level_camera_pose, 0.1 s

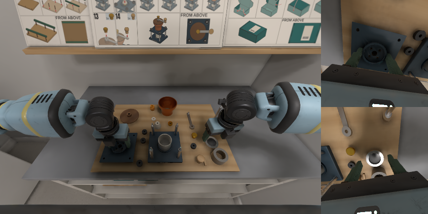R 229 441 249, -1 100 7, 99 0 14, 74. L -175 460 226, 0 100 0, 100 0 1, 68. Base. Head 0 46. Camera 1351, 0 72 70, 100 0 0
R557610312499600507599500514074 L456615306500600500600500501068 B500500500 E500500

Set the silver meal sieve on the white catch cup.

R557611311500600500599500514074 L456615306500600500600500501058 E500499
